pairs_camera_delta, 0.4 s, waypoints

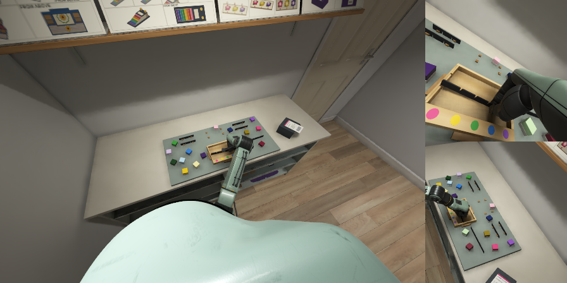R 115 48 946, -2 59 81, -13 -80 58, 0, tips 20 46 149, 23 61 150, 8 54 76, -14 51 67. Base. Camera 826, 0 -61 -79

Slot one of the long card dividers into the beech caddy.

position x=-1 y=-2 z=+3 rotation rx=-1.8 ry=+0.7 rz=+0.1 grip=+1 thumb thumb_x=+2 thumb_y=+13 thumb_z=-4 index index_x=+1 index_y=-7 index_z=-2 middle middle_x=+0 middle_y=-1 middle_z=+1 ring ring_x=+0 ring_y=-1 ring_z=+0
